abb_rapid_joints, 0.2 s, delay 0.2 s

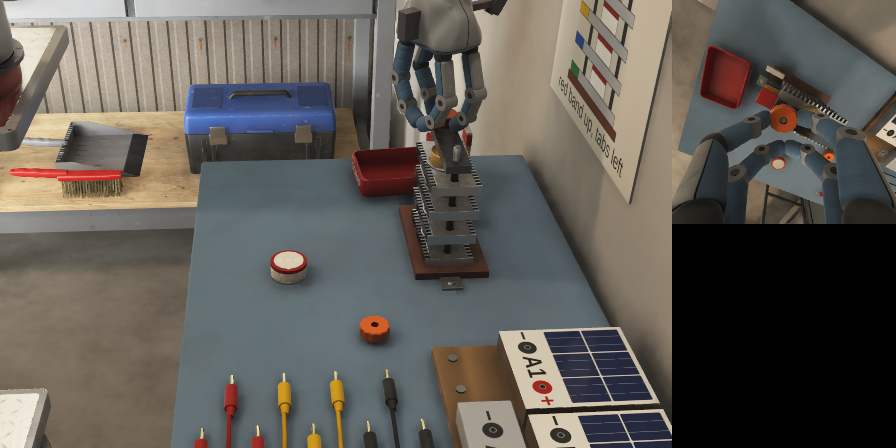R joints 15 39 94 0 46 44, 813 -158 1001, 1 0 -100, 51 -86 1, 23, tips 19 -19 146, 18 20 146, -18 6 142, -18 -5 142. Torso joints 500. Camera 630 -1082 1455, 7 84 -54, 100 -7 1
MoveAbsJ [15.2,39.3,94.3,-0.1,46.0,44.4], vmax, fine, tool0;
g_MoveTo 23.1;
Set_thumb [18.7,-19.4,145.8];
Set_index [18.4,19.6,145.9];
Set_middle [-18.4,6.0,141.7];
Set_ring [-18.4,-5.2,141.7];
Set_torso [499.6];

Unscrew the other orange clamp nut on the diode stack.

MoveAbsJ [15.8,41.1,90.6,0.3,48.1,-12.9], vmax, fine, tool0;
g_MoveTo 8.3;
Set_thumb [18.7,-4.4,140.8];
Set_index [18.4,-2.7,137.0];
Set_middle [-18.4,-3.0,137.7];
Set_ring [-18.4,3.8,137.7];
